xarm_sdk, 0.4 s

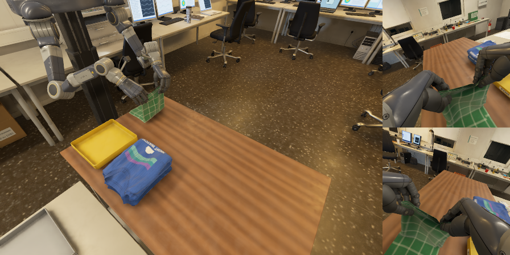R 597 -52 962, 8 39 -92, 100 1 9, 0, tips 15 39 126, 22 50 126, 4 50 126, -12 45 121, -28 49 109. L 593 48 963, 9 -39 -92, -100 -1 -9, 0, tips 16 -42 122, 22 -56 125, 4 -56 124, -13 -52 122, -28 -54 109. Base. Camera 1293 -529 1514, -46 57 -68, 77 64 1
right.set_servo_cartesian([596.9, -52.3, 961.9, 174.3, -23.1, 92.9])
right.set_gripper_position(0)
right.move_thumb(14.8, 39.0, 125.7)
right.move_index(22.2, 50.5, 125.6)
right.move_middle(4.0, 50.3, 126.1)
right.move_ring(-12.3, 44.9, 121.1)
right.move_little(-27.8, 49.2, 108.7)
left.set_servo_cartesian([592.7, 48.1, 962.8, -174.2, -22.9, -91.6])
left.set_gripper_position(0)
left.move_thumb(16.0, -41.6, 122.4)
left.move_index(21.6, -55.6, 124.8)
left.move_middle(4.0, -55.8, 123.8)
left.move_ring(-12.7, -52.3, 122.0)
left.move_little(-27.6, -53.9, 109.5)
base.move(0.0, 0.0, 0.0)

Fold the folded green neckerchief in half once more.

right.set_servo_cartesian([614.2, -53.7, 949.0, 177.0, -23.0, 91.9])
right.move_thumb(17.2, 62.3, 116.9)
right.move_index(20.2, 39.8, 121.1)
right.move_middle(4.7, 44.1, 123.3)
right.move_ring(-12.2, 44.7, 121.0)
left.set_servo_cartesian([609.8, 47.3, 949.5, -176.9, -23.1, -90.6])
left.move_thumb(16.7, -52.3, 118.3)
left.move_index(20.7, -47.5, 121.7)
left.move_middle(4.1, -54.4, 123.0)
left.move_ring(-12.7, -52.1, 122.0)
left.move_little(-27.4, -54.7, 109.5)
